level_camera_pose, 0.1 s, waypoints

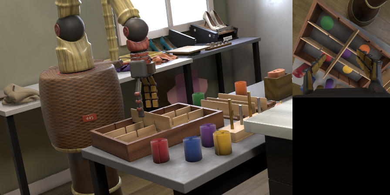R -52 393 1515, 0 100 0, 31 0 95, 109. Camera 498, -3 23 97, 99 14 0
R487598629500600500531500595109

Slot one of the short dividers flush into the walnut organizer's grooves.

R488597628500600500509500600132
